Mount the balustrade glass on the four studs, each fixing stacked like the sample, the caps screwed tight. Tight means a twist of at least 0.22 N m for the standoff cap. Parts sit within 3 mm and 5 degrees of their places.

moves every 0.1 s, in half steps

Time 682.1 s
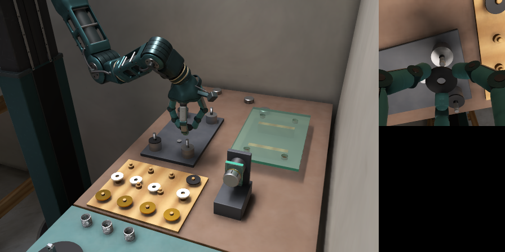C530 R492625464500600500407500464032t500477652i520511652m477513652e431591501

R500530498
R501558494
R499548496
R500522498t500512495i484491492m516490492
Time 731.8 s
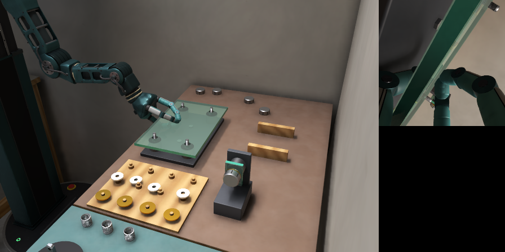C530 R483639498587532463530405487005t500480654i505503651m495503651e377601542

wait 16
R497502504
R497500504502502502500
hold
hold
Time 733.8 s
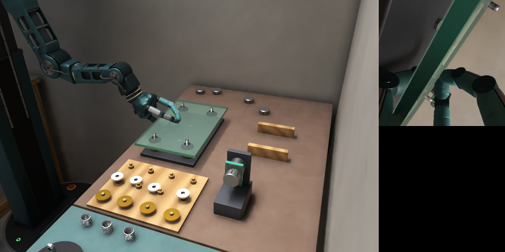C530 R483639498587532462529405487005t500480654i505503651m495503651e376602543

R500500502501500504500
R500502502
R498504502
R498506502
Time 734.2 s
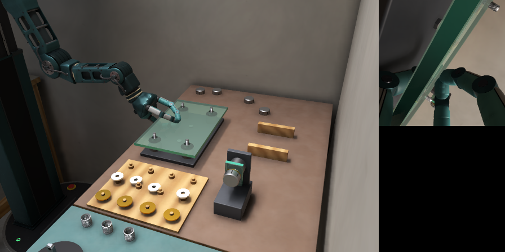C530 R483639498587532462529405487005t500480654i505503651m495503651e377602543

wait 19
Ri468481468m533481468
Rt500528484i475486478m525486478
Rt500513493i495497493m506497493
Rt500500498i511507501m489506501
Rt500498499i515508502m486508502
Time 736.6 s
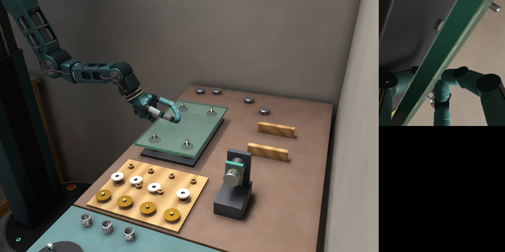C530 R483639498587533462530406487011t500480653i509505650m491505650e377602543

Rt500497499i516509503m485509503
Ri510506502m488507502
Ri503502501m496502501
Ri499499500m501500500
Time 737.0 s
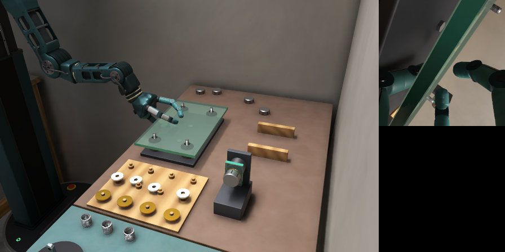C530 R482639498586534462531406486032t500478652i521512653m478513653e377601543

R502502500500498502500
hold
R500502500
R498502500502500500500
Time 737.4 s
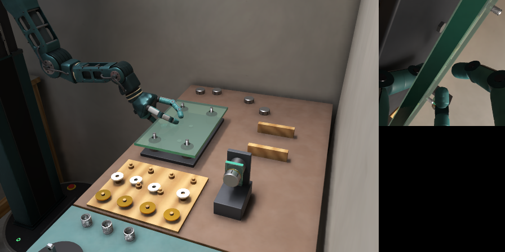C530 R482640499586535463532406487029t500477652i520511652m480511653e377601542

hold
R498502500500500502500t500499501
R489502504
R478500510502500502500
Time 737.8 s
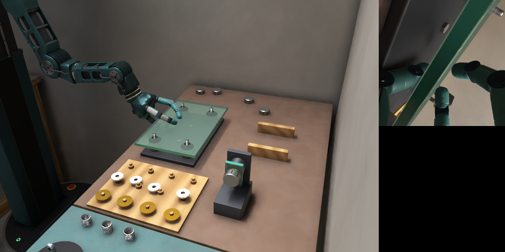C530 R480640499586537463534407486030t500476653i520511653m480511653e376602543

R463500515503500505500t500501500
R449498521503500507500
R440498525503500507500
R436496527504500509500
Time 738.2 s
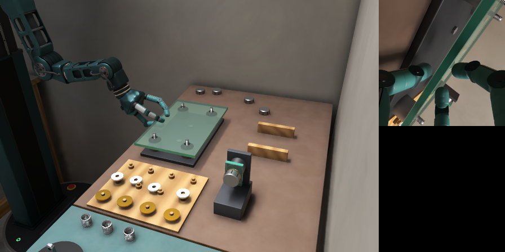C530 R469640504583542464539409483029t500477653i520511652m480511653e368605546

R447478523504500509500
R464458516502500509500
R484436507504500509500
R502420498506500511500
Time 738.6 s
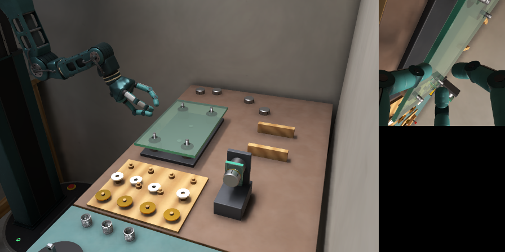C530 R462629507580549466545413480029t500477653i520511652m480511653e364606548

R514424492504500511500
R518442491502500509500
R513466494
R506488499
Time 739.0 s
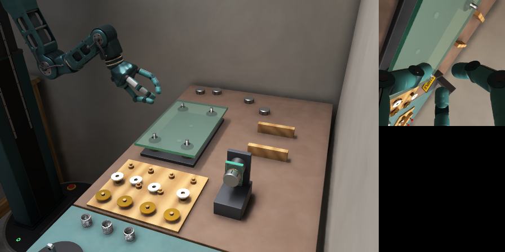C530 R464619506577554467550416479029t500477653i520511652m480511653e374603544

R502498500500500500500
hold
R500500500
B505500500
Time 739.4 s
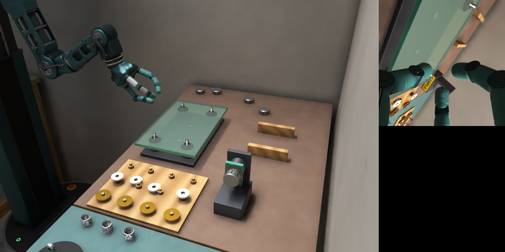C530 R464619506577554467550416479029t500477653i520511652m480511653e374603544

B515500500
B527500500
B538500500
B547500501
